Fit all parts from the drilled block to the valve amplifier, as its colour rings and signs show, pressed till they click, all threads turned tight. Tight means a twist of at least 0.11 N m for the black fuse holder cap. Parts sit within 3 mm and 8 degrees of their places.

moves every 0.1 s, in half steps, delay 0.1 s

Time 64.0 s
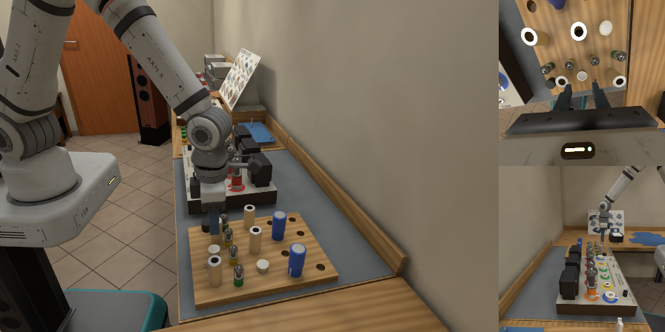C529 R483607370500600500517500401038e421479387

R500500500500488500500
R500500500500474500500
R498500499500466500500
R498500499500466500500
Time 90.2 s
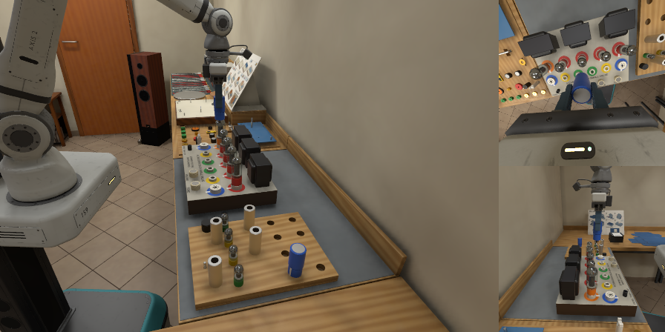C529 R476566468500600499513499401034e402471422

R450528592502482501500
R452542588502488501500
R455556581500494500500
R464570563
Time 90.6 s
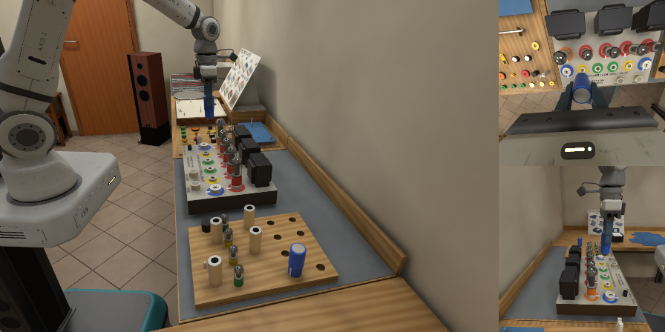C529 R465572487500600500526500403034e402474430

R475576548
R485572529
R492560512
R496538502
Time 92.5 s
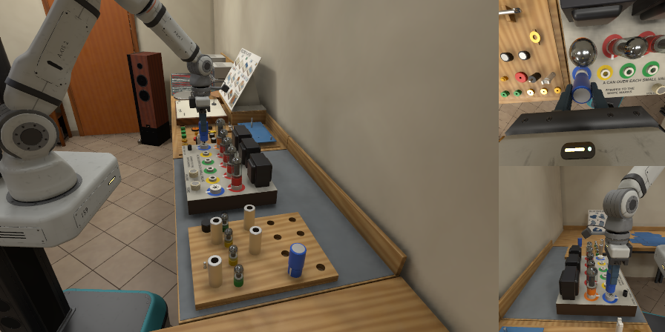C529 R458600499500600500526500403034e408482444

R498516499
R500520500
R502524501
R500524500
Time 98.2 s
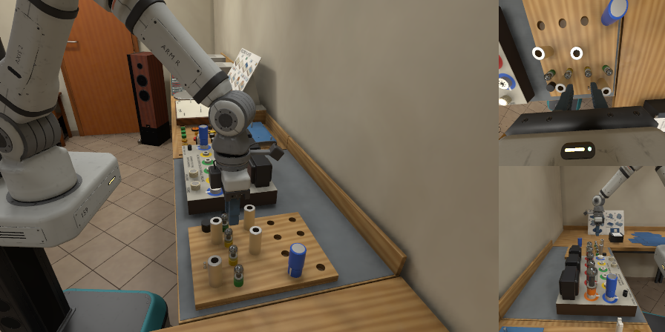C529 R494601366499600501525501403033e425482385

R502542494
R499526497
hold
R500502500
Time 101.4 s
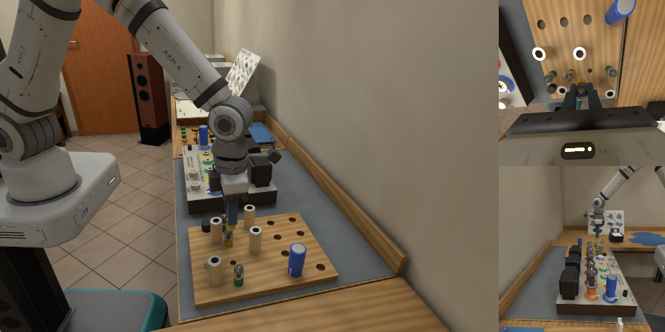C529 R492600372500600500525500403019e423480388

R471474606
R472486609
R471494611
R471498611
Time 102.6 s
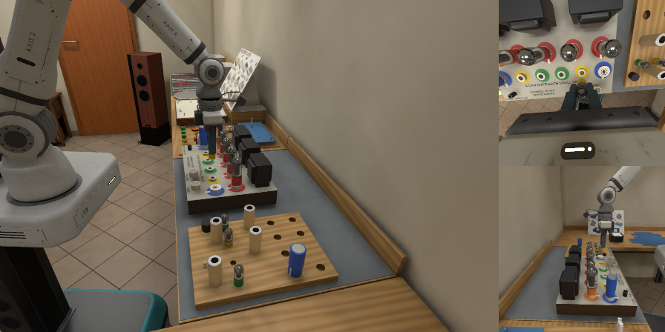C529 R473593441500600500525500403019e407472416

R472508609501500498500
R472510609
R473514607
R476520600
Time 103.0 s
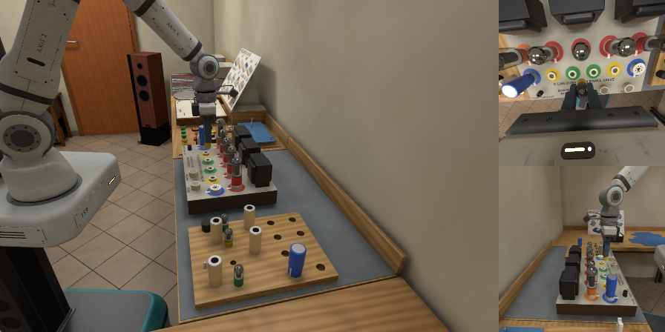C529 R467594465501600500525499403019e407475426

R480528579
R486532556
R494530530
R498522511
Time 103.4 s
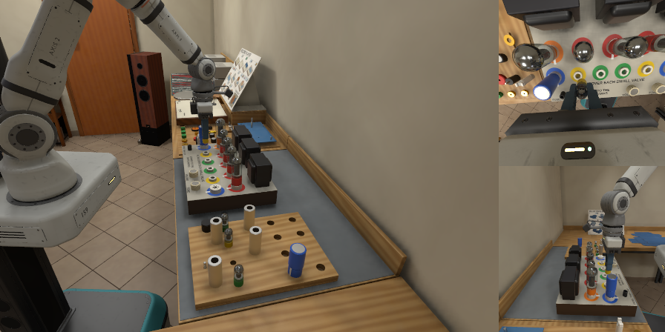C529 R462600482500600500525500403019e409479436

R500510500
hold
R500500500
hold
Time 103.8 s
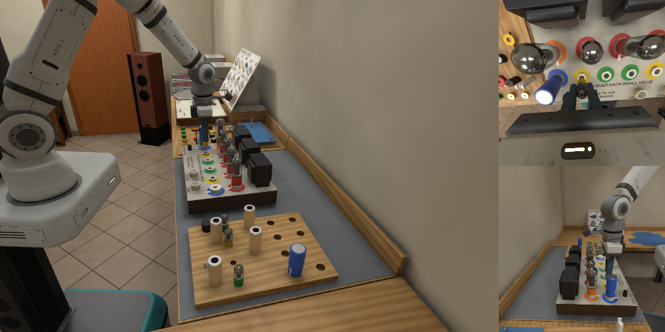C529 R462603483500600500525500403019e410480438

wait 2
R500504500
R500508500
R500518500
R500524500
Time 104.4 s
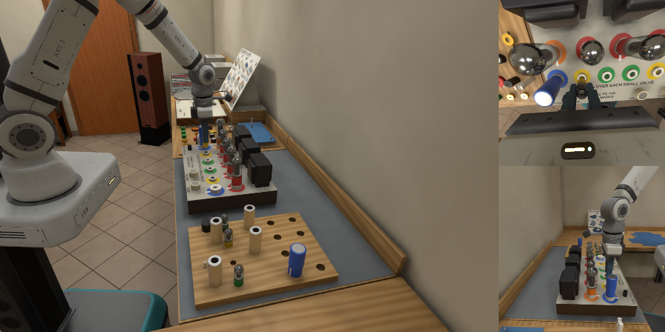C529 R462604483500600500525500403019e411481438

R500522500
R500518500
R500514500
R500516500
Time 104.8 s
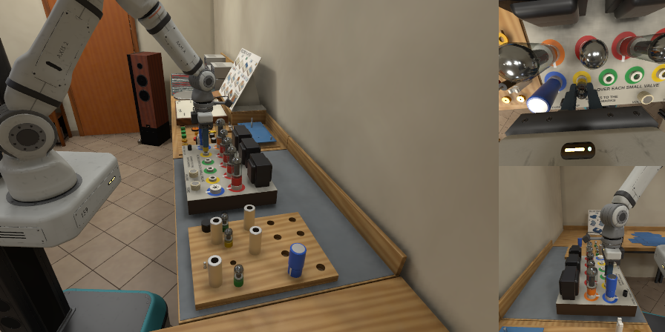C529 R462609483500600500525500403019e413482440

R500518500
R500520500
R500516500
R500514500
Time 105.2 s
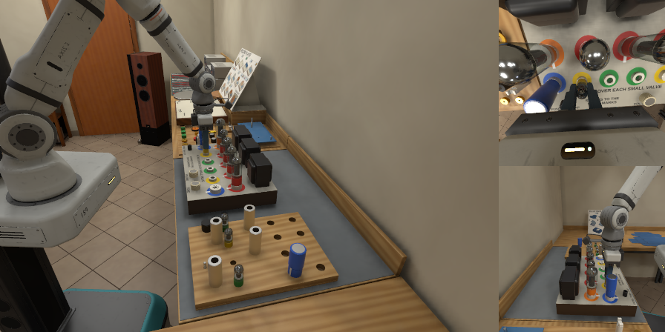C529 R462610483500600500525500403019e414483441

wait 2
R500506500
R500498500
hold
R500496500
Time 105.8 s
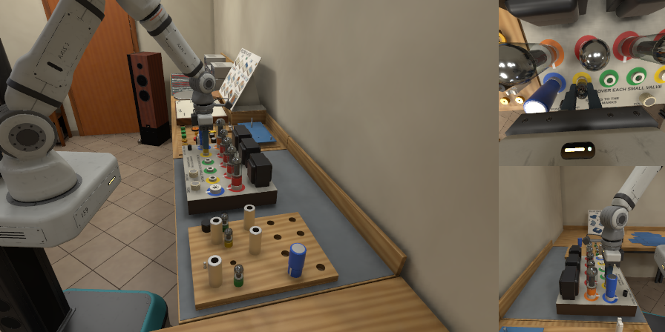C529 R462610483500600500525500403019e414483440

hold
hold
R500500500
hold
hold
hold
R500500500500500500512
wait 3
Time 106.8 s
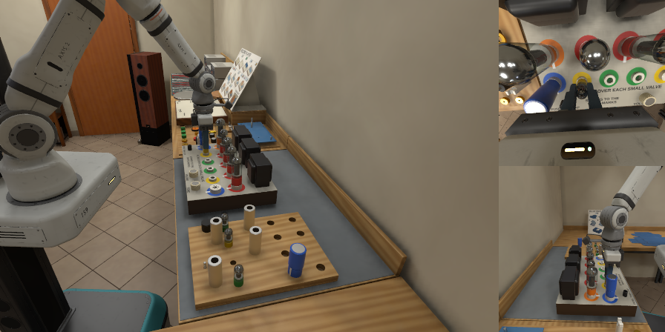C529 R462610483500600500525500403020e414483440

hold
hold
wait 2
R500476500
R501450498
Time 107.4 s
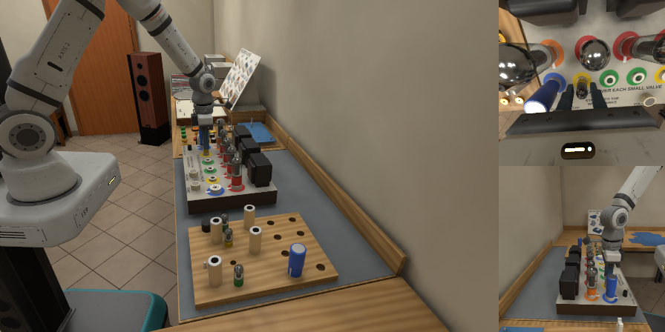C529 R462610483500600500525500403031e414483440

R501430491
R503424478
R510440449
R516464416
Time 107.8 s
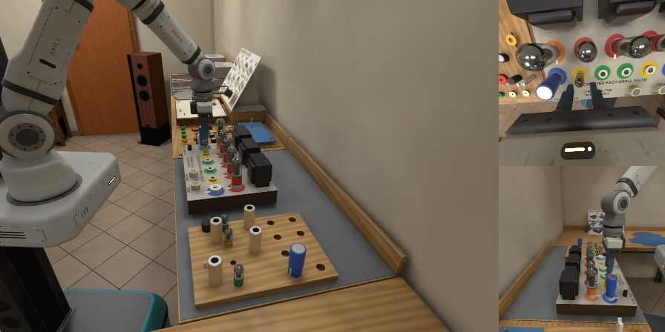C529 R462597481500600500525500403031e408478434

R520486400
R520496395499502502509
R520500395
R520500395
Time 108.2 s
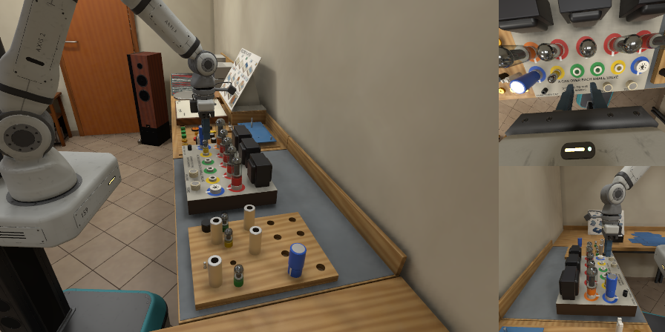C529 R466592462500600500525500403032e405473423

R519500397
R519500397
R520500395
R522500396
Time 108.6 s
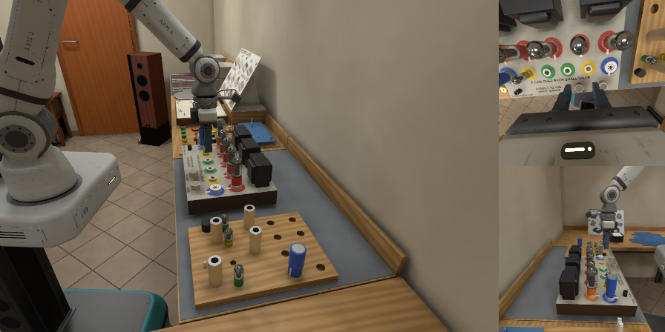C529 R471592439500600500525500403040e405471414

R522500396
R520502395
R520504395
R521508398
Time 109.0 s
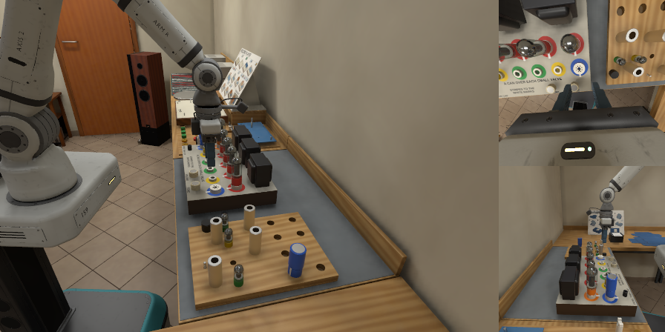C529 R475592417500600500525500403040e407471406

R521514398
R521520398
R521530405
R517540418
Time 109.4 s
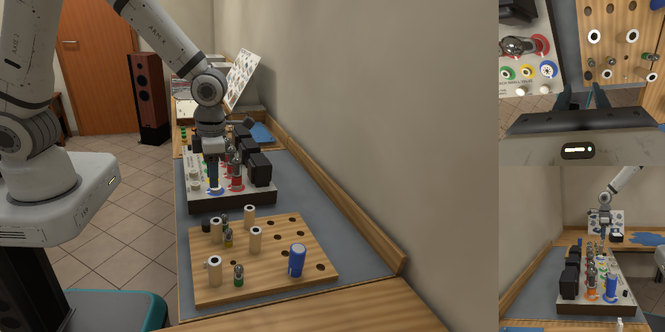C529 R480595395500600500525500403040e411473398

R513546441
R508546464
R502536482
R502522494
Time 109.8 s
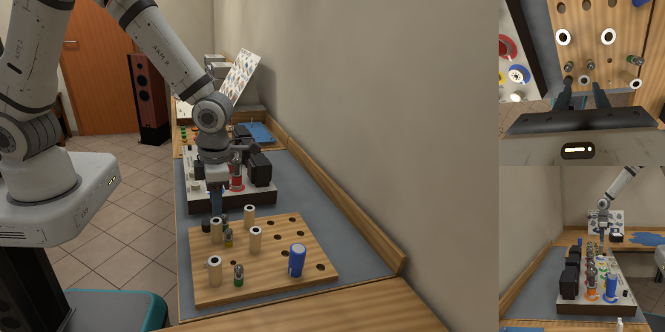C529 R483604382500600500525500403040e419478392

R500510500
hold
hold
hold
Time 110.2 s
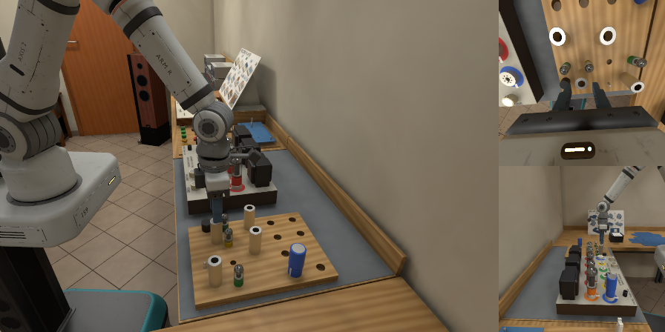C529 R483607381500600500524500403040e422479392

hold
R497514501
R497528501
R497540501
R500544500
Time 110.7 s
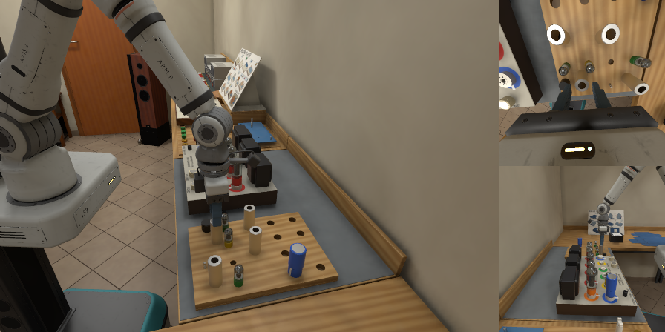C529 R483611381500600500524500403040e423480391

R500540500
R500530500
R500514500501500498500
hold
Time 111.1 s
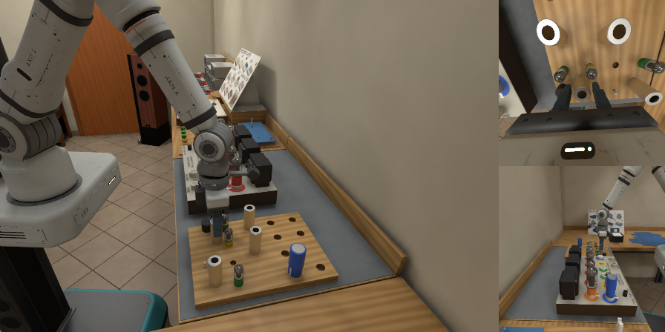C529 R483619381500600500524500403040e429484390

hold
R500500500500500500460
R500500500
hold
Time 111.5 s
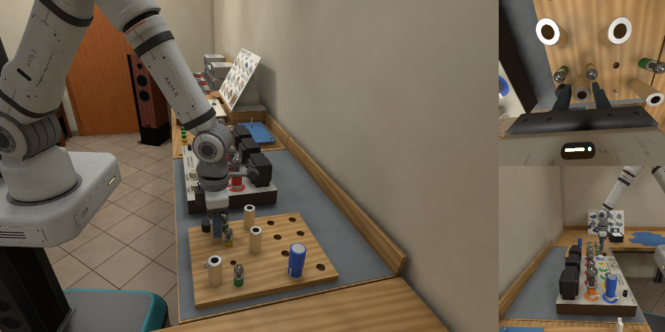C529 R483619381500600500525500403037e429484390

hold
hold
hold
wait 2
R500476500
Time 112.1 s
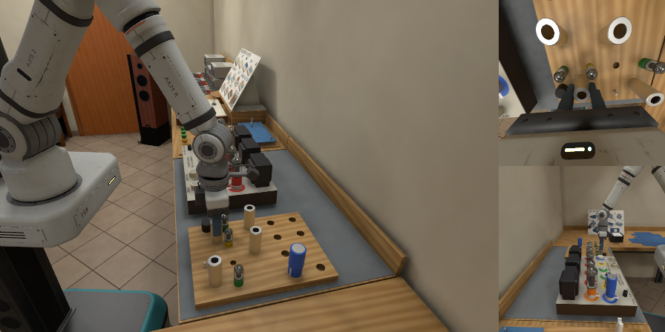C529 R483619381500600500525500403028e429484390

R499452502
R497426508
R496412517
R494404530
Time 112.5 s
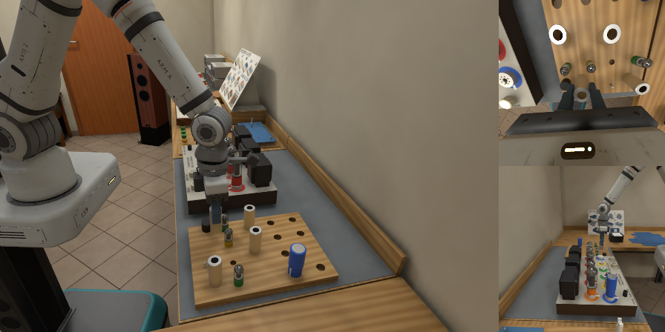C529 R482608382500600500524500403028e423480392

R490406544
R487418561
R483432578
R481452591
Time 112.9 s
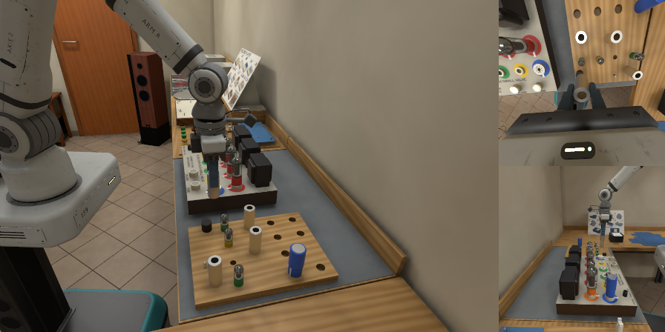C529 R480589393501600500525500403028e409472397

R480470600
R480486605
R480496607
R480500607
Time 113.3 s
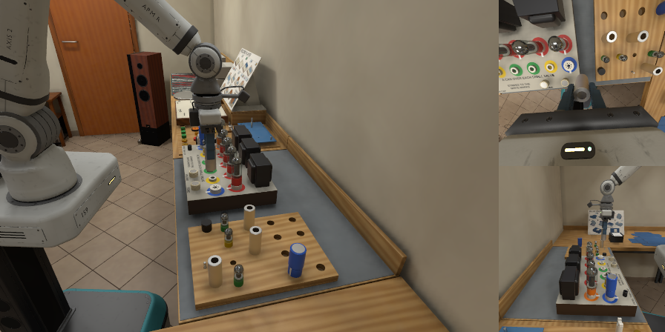C529 R476583414500600500525500403028e401469404

R480500607
R478500606
R477502608
R479502609
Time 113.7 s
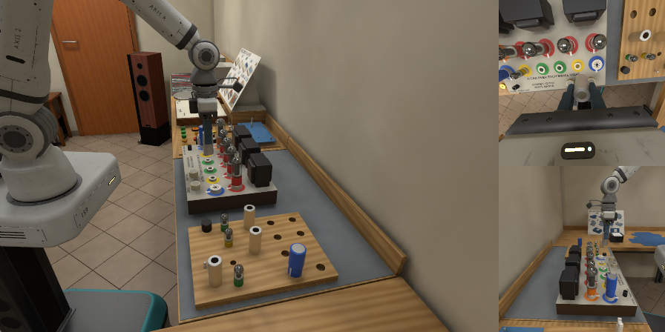C529 R471583437500600500525500403028e400469411

R480502607
R480502607
R480502607
R480502605
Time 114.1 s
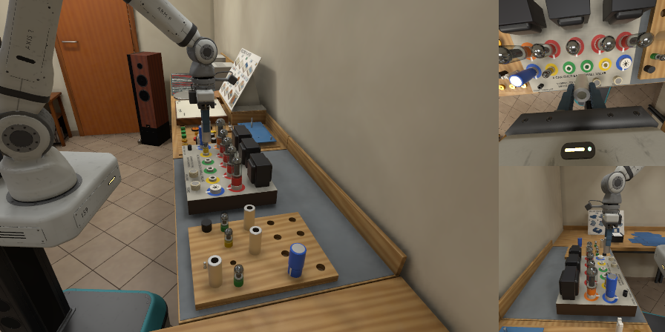C529 R466583460500600500525500403028e401470419

R481504599
R485506582
R489508563
R493510539
